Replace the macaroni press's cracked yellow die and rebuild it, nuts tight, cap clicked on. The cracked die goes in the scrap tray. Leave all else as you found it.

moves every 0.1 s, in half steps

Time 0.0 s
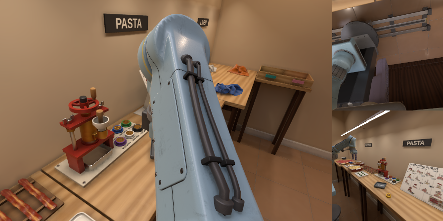C528 R504562314500600501547499588072e514556246

hold
E503510
E510535
E519568
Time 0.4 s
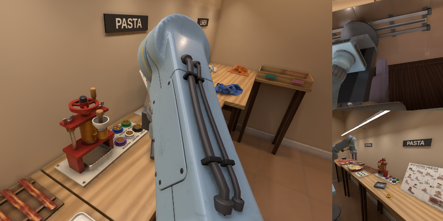C528 R504562314500600501547499588072e514556246

E526593
E529601
E525587
E516557
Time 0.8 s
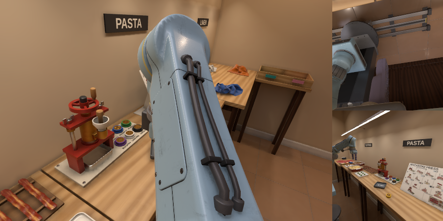C528 R504562314500600501547499588072e514556246

hold
hold
hold
hold
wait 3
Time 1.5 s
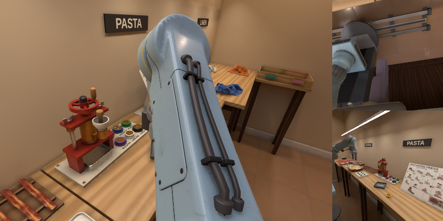C528 R504562314500600501547499588072e514556246

B500496500
B500490500
B500482500
B499475500
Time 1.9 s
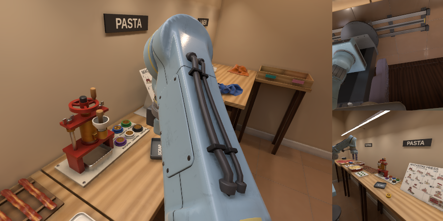C528 R507562319500600501547499588072e516556249

B499468500
B500461500
B499455500
B498450500
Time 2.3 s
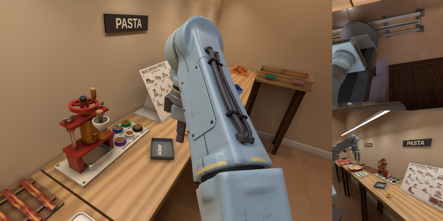C528 R515562334500600501547499588072e524556264

B499445500
B499441500
B499438501
B499434501
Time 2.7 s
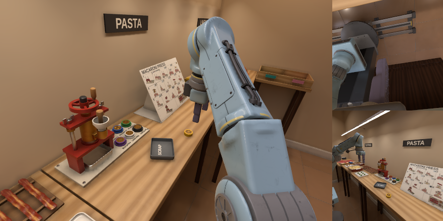C528 R528562357500600501547499588072e536556286

B498432500
B498431500
B499430500
B499430500
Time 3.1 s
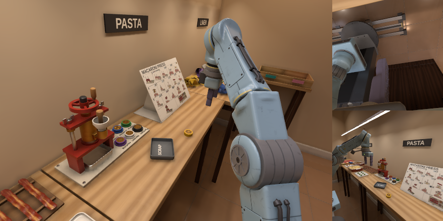C528 R542562384500600501547499588072e550556312

B498432500
B498434500
B499436500
B499438501
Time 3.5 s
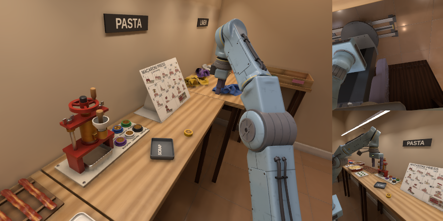C528 R556562409500600501547499588072e564556337

B499443501
B499449500
B499454500
B499460500
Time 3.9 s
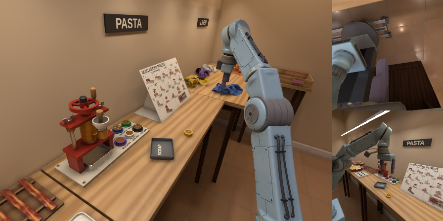C528 R566562428500600501547499588072e575556358

B499466500
B499473500
B499479500
B500487500
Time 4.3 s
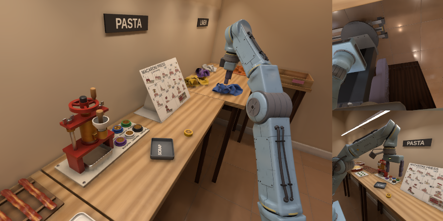C528 R572562438500600501547499588072e582556369

B500494500
hold
hold
hold
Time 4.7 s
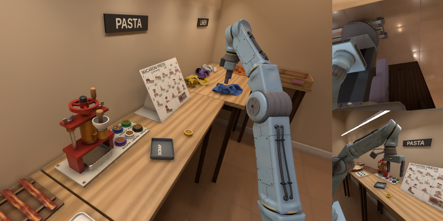C528 R572562438500600501547499588072e582556370

hold
hold
R500496500
R500490500e500490500
R500480500e500476497
